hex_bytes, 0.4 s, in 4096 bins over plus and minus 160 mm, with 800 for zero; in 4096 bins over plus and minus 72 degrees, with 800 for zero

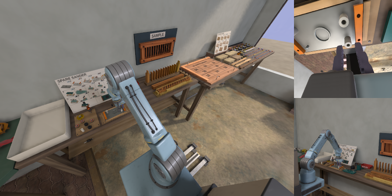R -233 641 534, 0 100 0, 84 0 54, 25. Base. Camera 687, 0 70 72, 100 0 0

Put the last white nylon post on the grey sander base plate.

7C7402784800800800A77800800800
